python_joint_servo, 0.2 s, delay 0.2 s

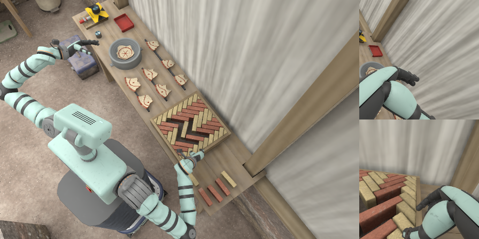R joints 1 57 -20 134 34 -76 123, 412 -266 904, 35 46 -82, 80 -60 0, 25, tips 13 13 105, 13 65 106, 5 37 62. L joints -36 86 77 130 114 -56 136, 377 332 1323, 56 -82 -10, -74 -55 38, 81, tips 13 10 103, 18 -89 104, 3 -89 105. Torso joints 280. Base. Camera 20 -487 2343, 30 26 -92, 65 -76 0
right.servo_j([0.018, 0.995, -0.342, 2.342, 0.595, -1.323, 2.152])
right.gripper.move(0.025)
right.move_thumb(0.013, 0.013, 0.105)
right.move_index(0.013, 0.065, 0.106)
right.move_middle(0.005, 0.037, 0.062)
left.servo_j([-0.634, 1.494, 1.346, 2.261, 1.982, -0.970, 2.376])
left.gripper.move(0.081)
left.move_thumb(0.013, 0.010, 0.103)
left.move_index(0.018, -0.089, 0.104)
left.move_middle(0.003, -0.089, 0.105)
torso.move(0.280)
base.move(0.000, 0.000, 0.000)

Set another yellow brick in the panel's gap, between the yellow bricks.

right.servo_j([-0.525, 1.372, -0.051, 2.349, 0.526, -0.559, 1.823])
right.move_index(0.012, 0.065, 0.106)
left.servo_j([-0.634, 1.495, 1.345, 2.261, 1.980, -0.969, 2.377])
